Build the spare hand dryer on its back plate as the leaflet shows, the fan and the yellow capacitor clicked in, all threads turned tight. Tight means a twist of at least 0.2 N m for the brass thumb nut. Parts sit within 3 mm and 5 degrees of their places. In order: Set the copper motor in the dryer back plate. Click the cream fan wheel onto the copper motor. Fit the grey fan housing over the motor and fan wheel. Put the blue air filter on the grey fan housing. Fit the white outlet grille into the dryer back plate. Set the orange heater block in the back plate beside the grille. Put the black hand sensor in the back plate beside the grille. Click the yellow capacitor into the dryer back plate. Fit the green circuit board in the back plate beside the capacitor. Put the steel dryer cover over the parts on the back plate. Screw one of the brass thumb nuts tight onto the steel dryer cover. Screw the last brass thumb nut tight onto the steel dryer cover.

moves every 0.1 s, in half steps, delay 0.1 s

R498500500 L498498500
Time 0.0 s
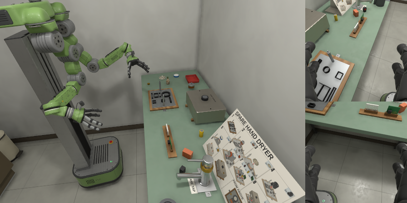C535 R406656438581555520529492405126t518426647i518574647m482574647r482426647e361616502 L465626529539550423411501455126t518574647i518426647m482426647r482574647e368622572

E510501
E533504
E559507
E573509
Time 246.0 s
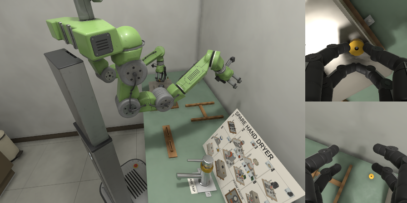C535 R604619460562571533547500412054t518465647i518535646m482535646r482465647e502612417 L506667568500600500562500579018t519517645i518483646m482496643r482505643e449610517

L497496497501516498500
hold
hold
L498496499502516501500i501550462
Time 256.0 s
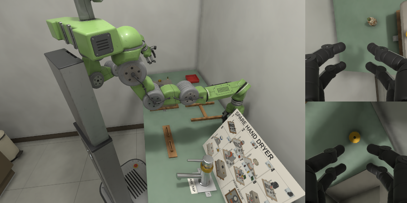C535 R607678437500600500588500453035t518474647i518525646m482526646r482474646e532607419 L491627593537581546500550413034t519525646i518475646m482475646r482525647e426604505

L489486514482450465500
L489484514484450463500
L489484514484452463500
L489482514484454463500
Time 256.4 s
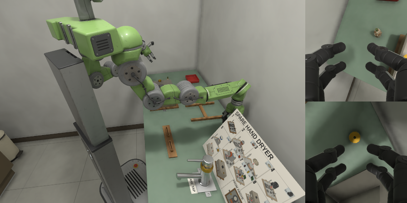C535 R607678437500600500588500453035t518474647i518525646m482526646r482474646e532607419 L489624597540576551547530417034t519525646i518475646m482475646r482525647e424605505

L487482515484458463500
L487484515486464467500
L489486514486470473500
L491486511491476480500
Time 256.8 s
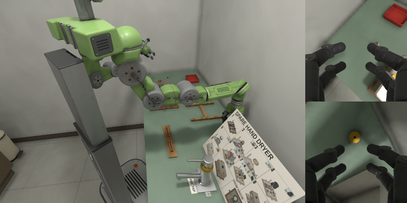C535 R607678437500600500588500453035t518474647i518525646m482526646r482474646e532607419 L487620600543572554572508432034t519525646i518475646m482475646r482525647e423605505

L492488509493482484500
L495494503496490492500
hold
L498498499500500500500
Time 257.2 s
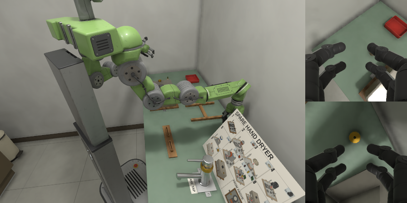C535 R607678437500600500588500453035t518474647i518525646m482526646r482474646e532607419 L486619602544571555578500438034t519525646i518475646m482475646r482525647e423605506

hold
Le513552521
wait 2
L497500500
L497502500
hold
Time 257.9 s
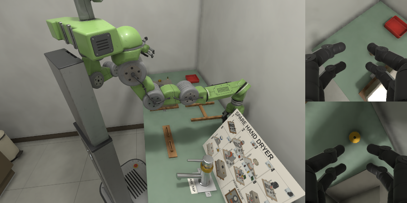C535 R607678437500600500588500453035t518474647i518525646m482526646r482474646e532607419 L486619602544571555578500438034t519525646i518475646m482475646r482525647e423605506

hold
hold
R497516500
R496534502
R495544503
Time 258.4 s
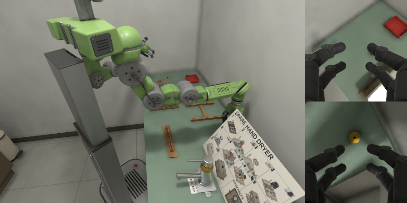C535 R607681437500600500588500453035t518474647i518525646m482526646r482474646e532608420 L486619602544571555578500438034t519525646i518475646m482475646r482525647e423605506

R496542502
R497536500
R497530500
R496526499
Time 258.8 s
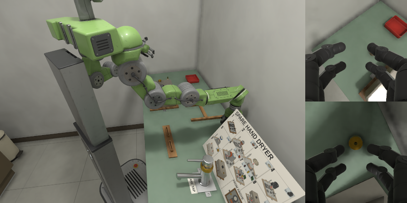C535 R607689438500600500588500453035t518474647i518525646m482526646r482474646e533610420 L486619602544571555578500438034t519525646i518475646m482475646r482525647e423605506

R497522497
R498518499
R497514500
hold
